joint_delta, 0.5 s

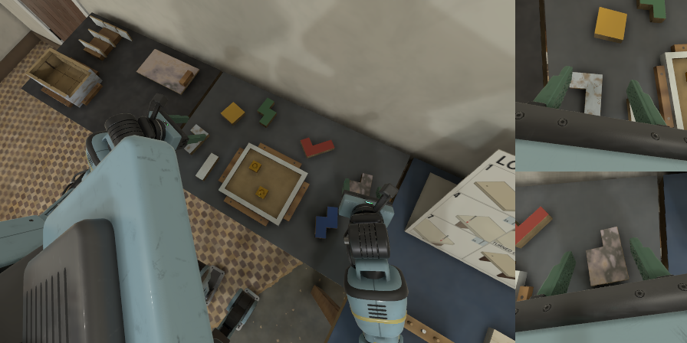R joints 64 40 -29 111 -146 72 24, 622 -255 56, 71 17 -69, 24 -97 0, 75. L joints 56 34 -14 128 -144 96 19, 535 251 86, 61 -17 -77, -27 -96 -1, 75. Torso joints 327. Base. Camera 370 -159 746, 21 24 -95, 52 -85 -10

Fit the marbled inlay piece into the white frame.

R500501501501500500501500 L504534452453486472573500 B500500500
